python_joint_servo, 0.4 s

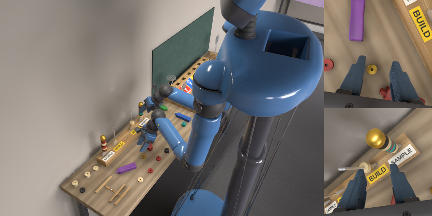R joints -12 -6 117 -8 -77 -128, 507 -158 173, 56 -3 -82, -55 -76 -35, 41. L joints -38 1 98 -23 -92 -102, 437 47 94, 33 24 -91, 66 -75 4, 42. Torso joints 782. Base. Camera -54 1046 1296, 27 -72 -64, -93 -38 3
right.servo_j([-0.208, -0.109, 2.035, -0.148, -1.343, -2.231])
right.gripper.move(0.041)
left.servo_j([-0.669, 0.010, 1.719, -0.410, -1.604, -1.780])
left.gripper.move(0.042)
torso.move(0.782)
base.move(0.000, 0.000, 0.000)

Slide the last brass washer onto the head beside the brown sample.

right.servo_j([0.019, -0.236, 2.213, -0.095, -1.404, -1.700])
left.servo_j([-0.715, 0.148, 1.508, -0.479, -1.795, -1.317])
